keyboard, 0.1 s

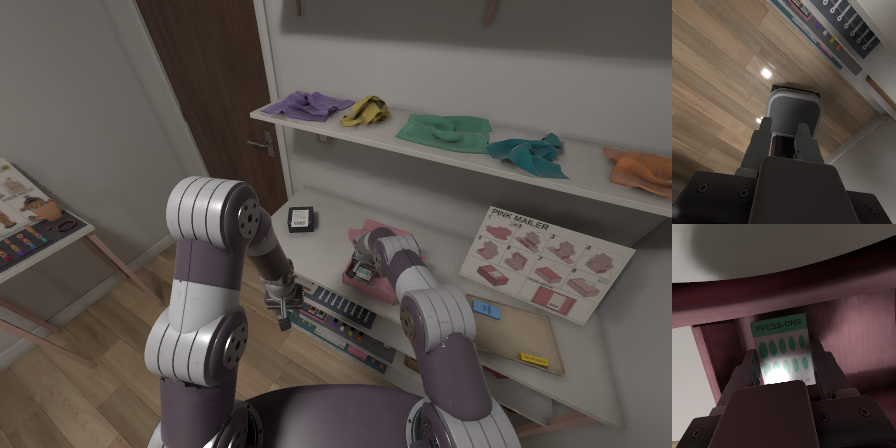R 122 823 580, 12 97 21, 89 -1 -46, 61. L -135 690 335, 0 100 4, 100 0 1, 30. Base. Camera 858, 0 70 72, 100 0 0

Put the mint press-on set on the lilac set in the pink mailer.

R> z13
